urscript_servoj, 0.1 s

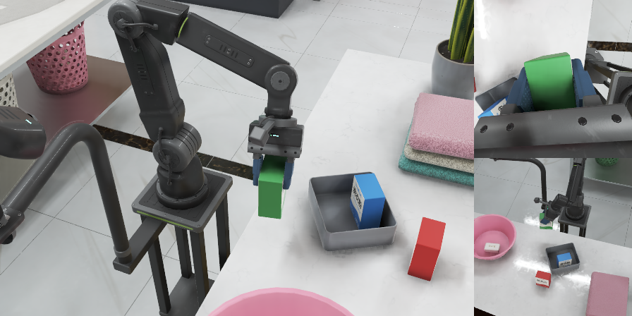R joints -2 -16 126 -31 68 -88, 276 -119 199, 10 -48 -87, -98 -21 0, 44. Camera 534 -820 886, -32 69 -65, 91 40 -3
servoj([-0.0375, -0.2831, 2.2047, -0.5460, 1.1830, -1.5439])
rq_move(134)

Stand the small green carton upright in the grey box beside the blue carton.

servoj([-0.1604, -0.2092, 2.1261, -0.5356, 1.1925, -1.5424])
rq_move(145)
